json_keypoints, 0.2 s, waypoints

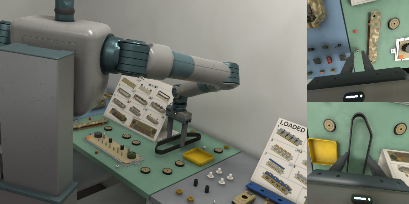R 598 -305 842, 0 0 -100, 48 87 0, 76. L 649 267 860, 0 0 -100, -49 -87 0, 30. Base. Camera -1062 -639 1658, 90 25 -35, 30 -95 8
{"right": {"points": [597.9, -304.6, 962.4, 574.9, -346.6, 842.5, 621.2, -263.1, 842.4]}, "left": {"points": [649.2, 266.5, 979.6, 637.3, 244.8, 859.5, 661.6, 288.6, 859.7]}, "base": [0.0, 0.0, 0.000]}

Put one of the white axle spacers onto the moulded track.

{"right": {"points": [585.1, -303.3, 1002.3, 564.1, -340.9, 882.4, 605.6, -266.1, 882.2]}, "left": {"points": [648.9, 266.7, 979.8, 637.0, 245.0, 859.7, 661.4, 288.8, 859.8]}, "base": [0.1, 0.2, 0.001]}
